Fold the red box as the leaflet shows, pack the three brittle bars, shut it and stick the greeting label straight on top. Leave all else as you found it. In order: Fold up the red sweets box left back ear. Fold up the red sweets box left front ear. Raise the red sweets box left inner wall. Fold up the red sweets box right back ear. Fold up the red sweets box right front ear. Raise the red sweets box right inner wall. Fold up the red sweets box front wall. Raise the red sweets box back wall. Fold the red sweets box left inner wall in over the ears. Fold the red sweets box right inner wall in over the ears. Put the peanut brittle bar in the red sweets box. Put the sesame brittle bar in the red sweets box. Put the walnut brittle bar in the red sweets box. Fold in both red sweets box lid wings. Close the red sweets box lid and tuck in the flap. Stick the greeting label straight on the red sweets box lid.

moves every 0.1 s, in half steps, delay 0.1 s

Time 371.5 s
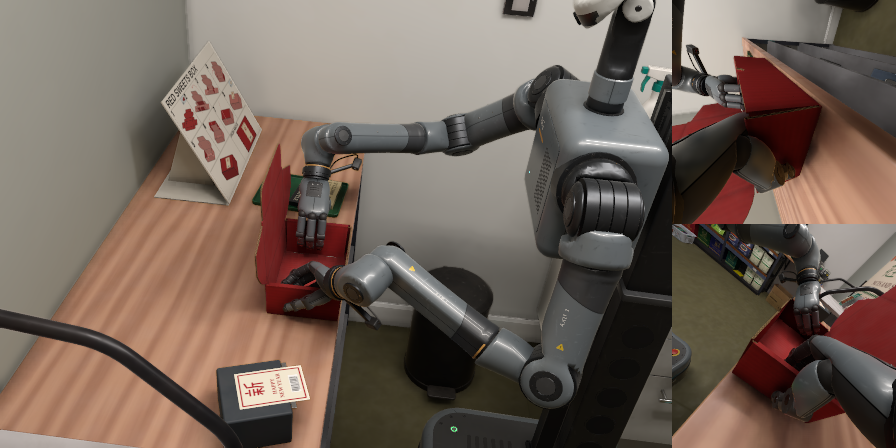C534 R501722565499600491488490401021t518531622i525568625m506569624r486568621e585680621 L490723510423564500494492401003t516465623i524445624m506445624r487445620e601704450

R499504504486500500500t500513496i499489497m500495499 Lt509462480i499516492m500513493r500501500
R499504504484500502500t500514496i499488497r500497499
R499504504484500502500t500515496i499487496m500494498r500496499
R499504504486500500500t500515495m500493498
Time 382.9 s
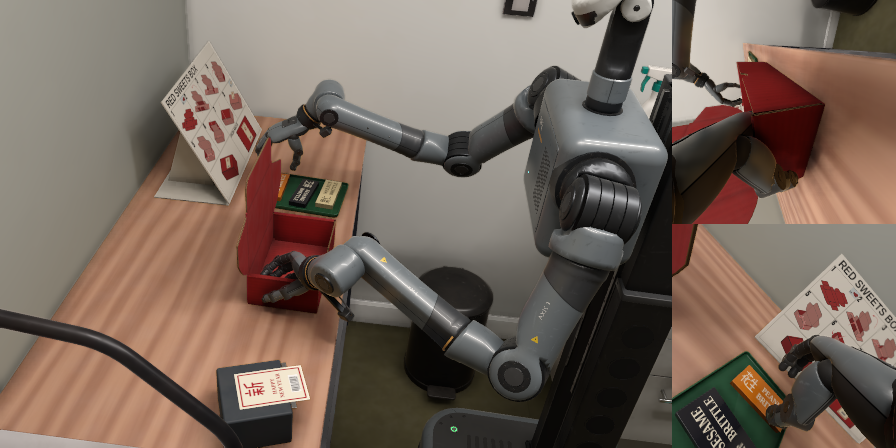C534 R476712629495600507400494501053t517512623i527582625m506582624r484581621e587688612 L480722516423564506485491401024t517474624i525433624m506433625r486433621e588701450

R499518501493518493500
R500506500499506499500
hold
hold
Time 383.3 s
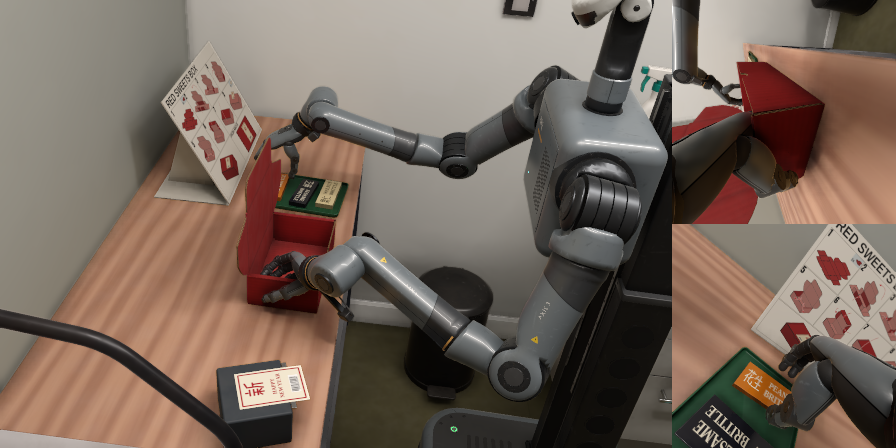C534 R475717629500600500401500515053t517512623i527582625m506582624r484581621e584688609 L480722516423564506485492401024t517474624i525433624m506433625r486433621e588701450

R501498499
hold
R499506499
R497516500
R497524500
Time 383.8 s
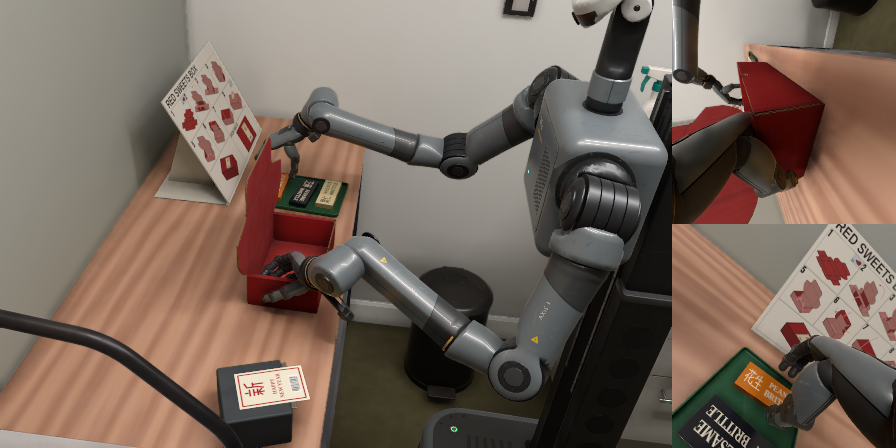C534 R475717629500600501401500515053t517512623i527582625m506582624r484581621e585688609 L480722516423564506485492401024t517474624i525433624m506433625r486433621e588701450

R499526499
R501520499
R503510500
R504502499
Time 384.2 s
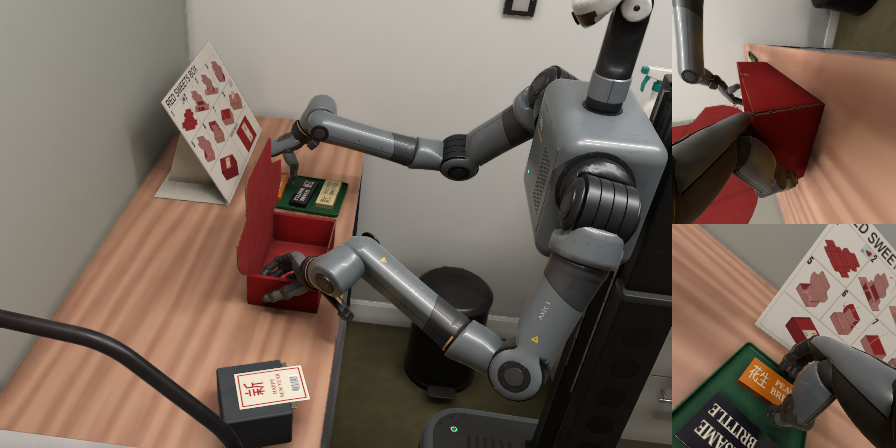C534 R475722629500600500401500515053t517512623i527582625m506582624r484581621e585689608 L480722516423564506485491401024t517474624i525433624m506433625r486433621e588701450

R510500498
R513500498
R513500498
R508504497
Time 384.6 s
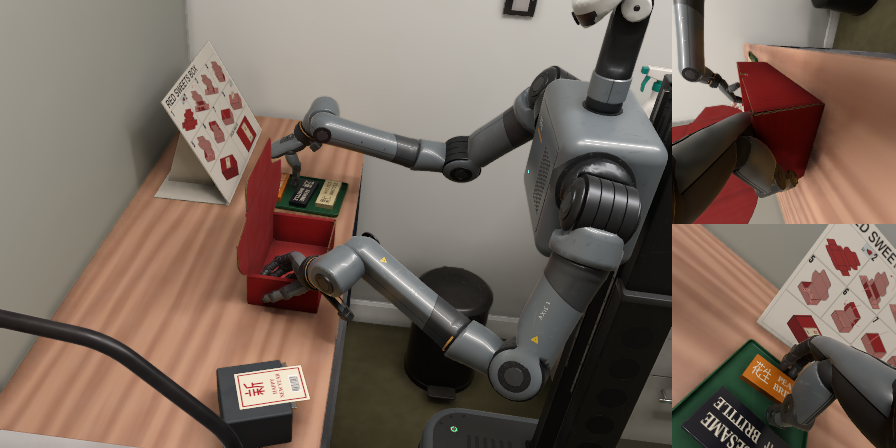C534 R476723629500600501401500515053t517512623i527582625m506582624r484581621e587690608 L480722516423564506485491401024t517474624i525433624m506433625r486433621e588701450

R503512500
R497514500
hold
hold
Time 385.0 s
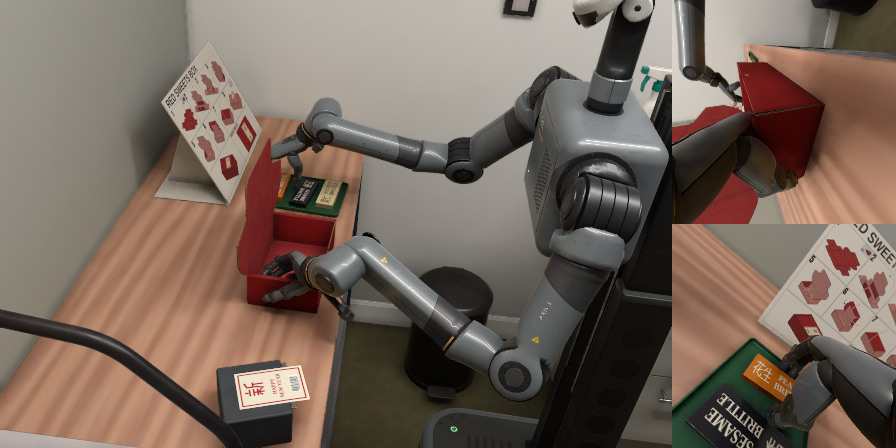C534 R477724629500600501401499515053t517512623i527582625m506582624r484581621e588691608 L480722516423564506485492401024t517474624i525433624m506433625r486433621e588701450

hold
hold
hold
hold
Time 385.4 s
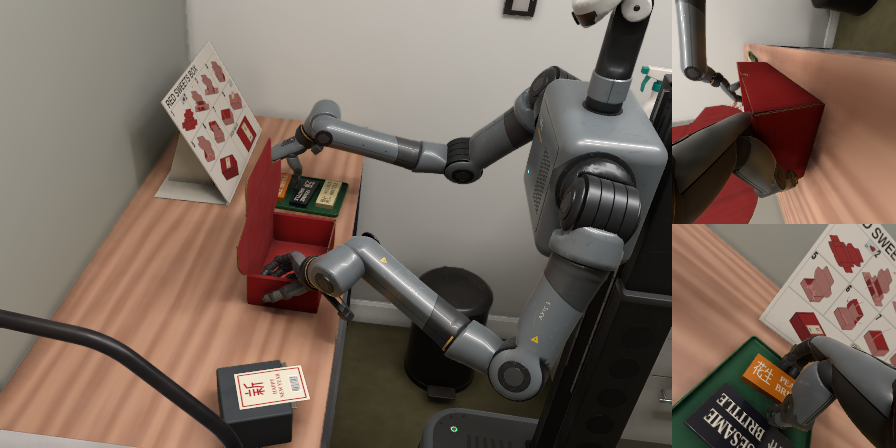C534 R477725629500600501401500515053t517512623i527582625m506582624r484581621e588691608 L480722516423564506485491401024t517474624i525433624m506433625r486433621e588701450

R501500501
hold
hold
hold
Rt500506500i500495500m500495500r500495500
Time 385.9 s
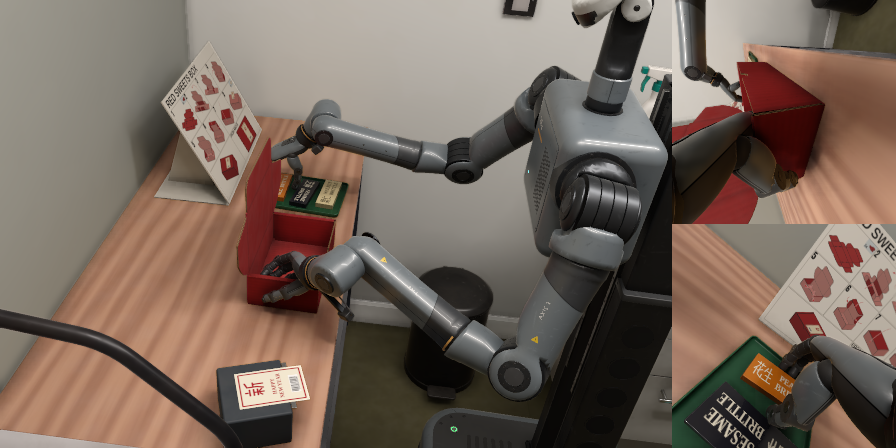C534 R478725629500600501401500515053t517512623i527582625m506582624r484581621e588691608 L480722516423564506485491401024t517474624i525433624m506433625r486433621e588701450

hold
Rt500506500i500495500m500495500r500495500
Rt500504500i500495500m500495500r500495500
Rt500499500i499495500m500495500r500495500
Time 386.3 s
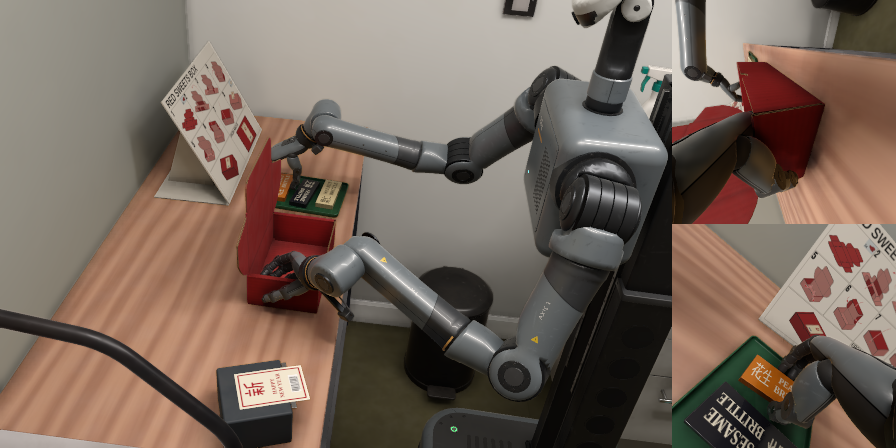C534 R477725629500600501401500515043t517518623i526577625m506577625r485576621e588691608 L480722516423564506485491401024t517474624i525433624m506433625r486433621e588701450

Rt500501500i500499500m500501500r500495500
Rt501507499i500498499m500501499r500497500
Rt501513498i500497499m500499499r500500501
Rt501513498i500495499
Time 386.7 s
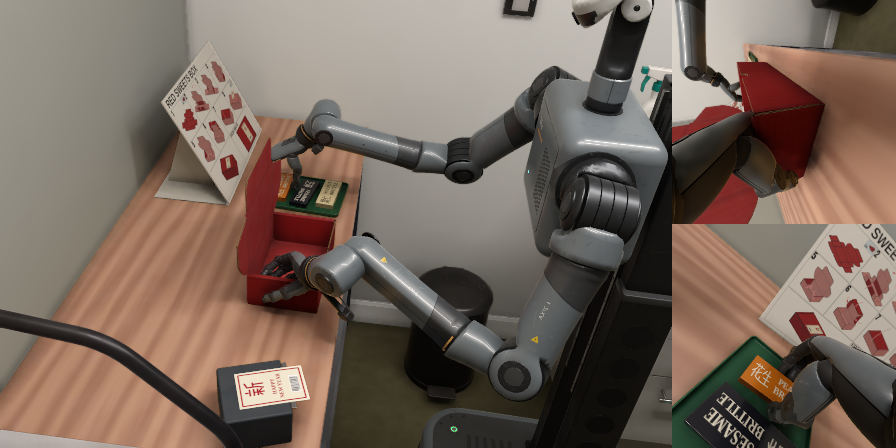C534 R477725629500600501401500515042t517518623i526575625m506576624r485573621e588691608 L480722516423564506485491401024t517474624i525433624m506433625r486433621e588701450

Ri500493499m500497500r500498500
Rt500511499m500496500r500497499
hold
hold
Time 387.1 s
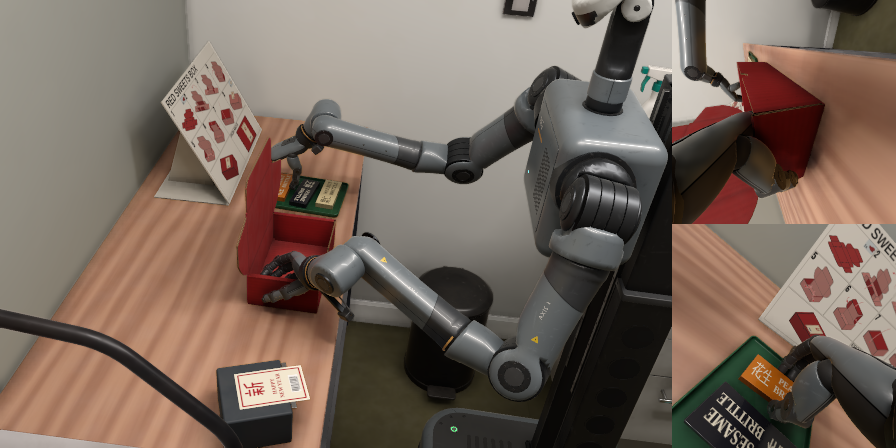C534 R477724629500600501401500515040t517519623i526575625m506575624r485573621e588691608 L480722516423564506485491401024t517474624i525433624m506433625r486433621e588701450

R501484499t500512498m500498499
R501464499
R501434499
R506410494
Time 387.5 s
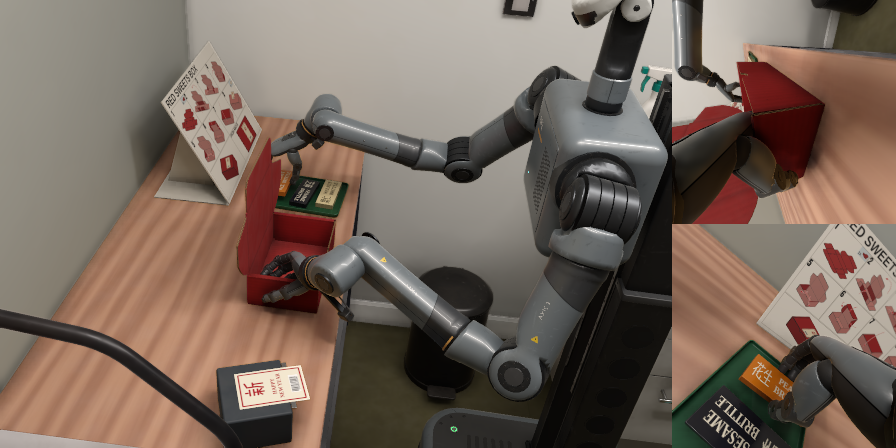C534 R478719628500600501401500515040t516519623i526575625m506575624r485573621e587690609 L480722516423564506485491401024t517474624i525433624m506433625r486433621e588701450

R524416470
R543440444
R557466427
R562480421499498499500
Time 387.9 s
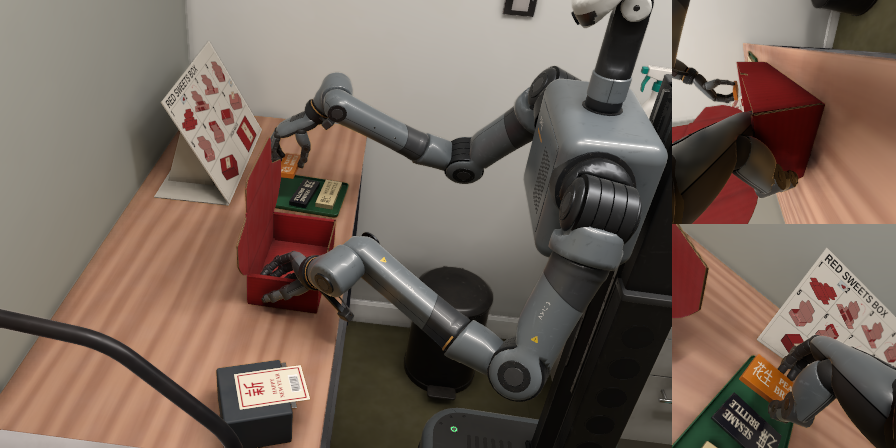C534 R484703620499600501401499516040t516519623i526575625m506576624r485572621e588691609 L480722516423564506485491401024t517474624i525433624m506433625r486433621e588701450

R565486418
R564488417
R557488413
R544488409
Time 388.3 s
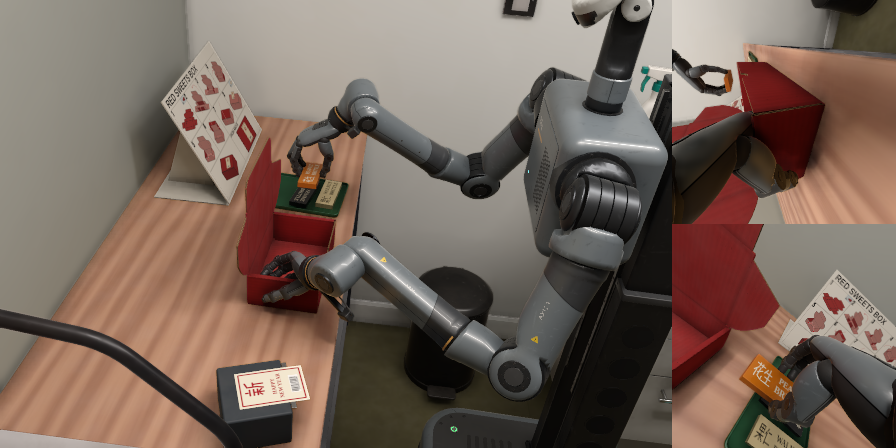C534 R498700602499600501401499515040t516519623i526575625m506576624r485572621e598698603 L480722516423564506485491401024t517474624i525433624m506433625r486433621e588701450

R518492404
R493498398
R476500399t502511498m500496499e464490485
R469500400e456484494
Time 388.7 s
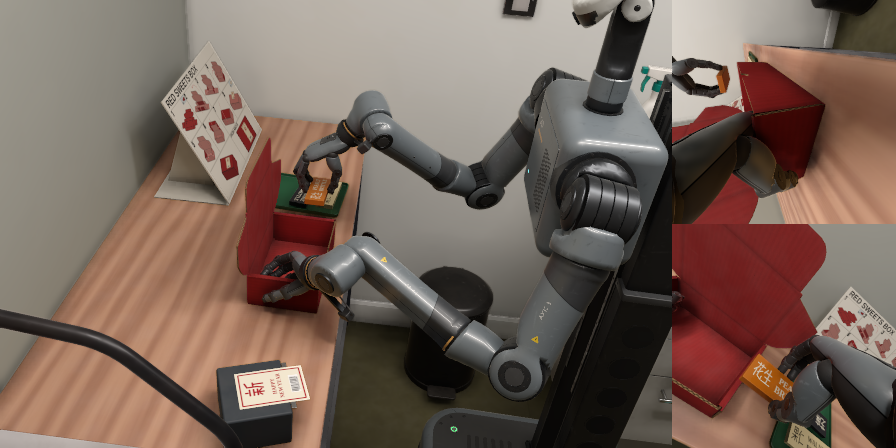C534 R500699581500600500401500515040t516519623i526575625m506576624r485572621e598700596 L480722516423564506485491401024t517474624i525433624m506433625r486433621e588701450

R469500403e450478497
R470500401e450476488
R470506404e452474489
R472518408e456474491
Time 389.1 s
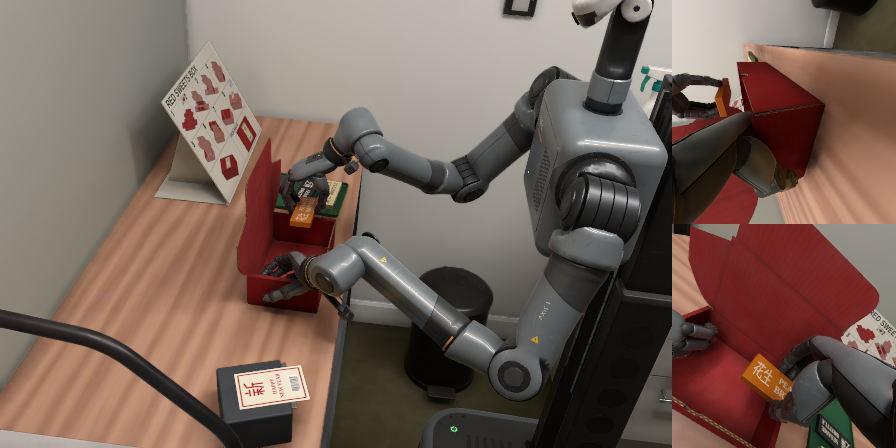C534 R493699559500600501401500515040t517519623i526575625m506575624r485572621e587696594 L480722516423564506485491401024t517474624i525433624m506433625r486433621e588702450

R479550435e480486503
R490582465e507502507
R497600489497498500500
R500598500
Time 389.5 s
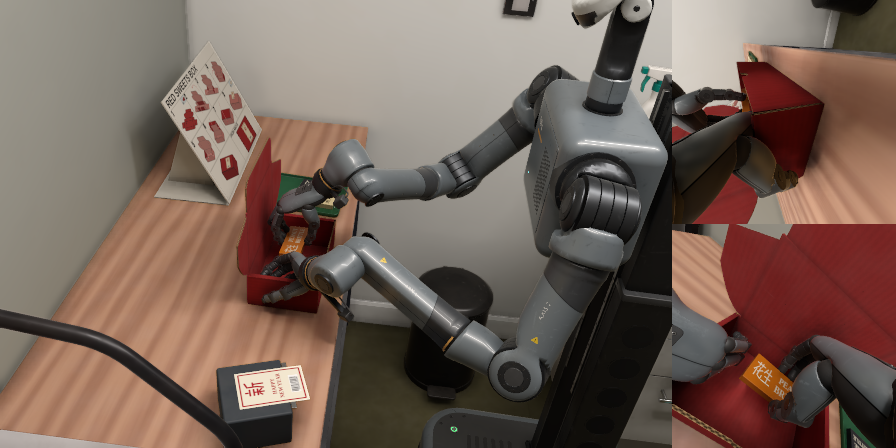C534 R489712547500600501401500515040t517519623i526575625m506575624r485572621e582692594 L480722516423564506485492401024t517474624i525433624m506433625r486433621e588702450

R501570501
R501538501t501508499i500495500m500497500
R501516501t500503500i500498500m500499500
Rt500499500i500501500m500501500r500501500
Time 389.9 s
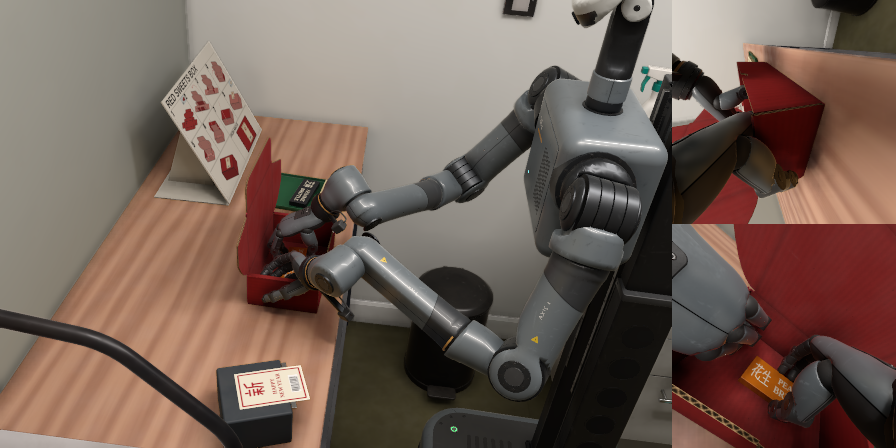C534 R489724547500600500401500514040t517519623i526575625m506575624r485572620e586695594 L480722516423564506485492401024t517474624i525433624m506433625r486433621e588701450

Rt500499500i500502500m500502500r500502500
Rt500498500i500502500m500503500r500503500
Rt500498500i500503500m500503500r500503501
Rt500495500i500504500m500504500r499506501
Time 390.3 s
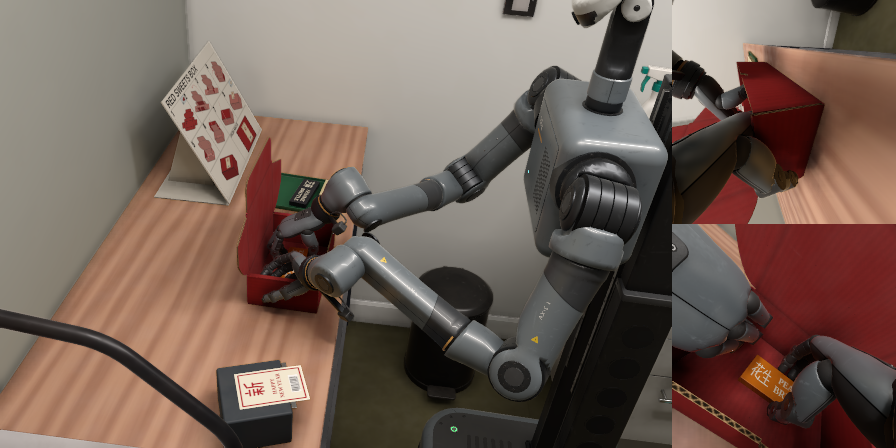C534 R489725547500600500401500514045t517516624i526577625m506578624r485575620e587695594 L480722516423564506485492401024t517474624i525433624m506433625r486433621e588701450

Rr499508500
Rt500497500r499506500
Ri500501500r500502500
hold
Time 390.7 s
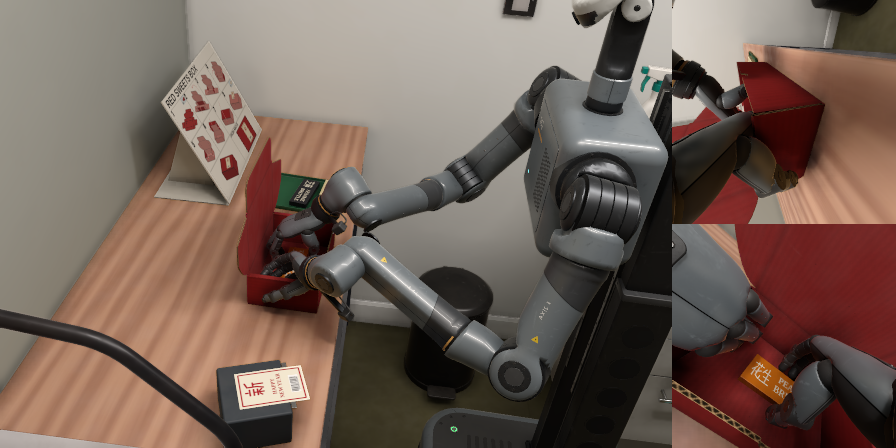C534 R489725547500600500401500514052t517512624i527581625m506581624r484582621e587695594 L480722516423564506485492401024t517474624i525433624m506433625r486433621e588701450

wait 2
R500472500t500503500i500499500r500498500
R500442500t501507500i500496500m500498500
R500416500t500503500i500499500m500499500r500499500
R501402504t500499500e469480503
